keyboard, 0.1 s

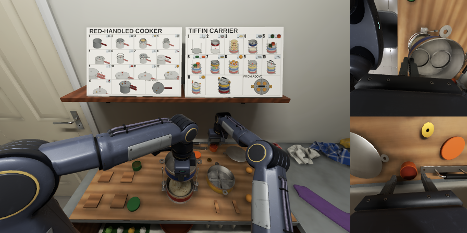R 263 584 626, 0 98 18, -100 0 0, 66. L 22 439 292, 0 100 -1, 2 1 100, 4. Base. Head 0 31. Camera 652, 0 51 86, 100 0 0

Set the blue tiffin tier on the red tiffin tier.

L> f1 x4
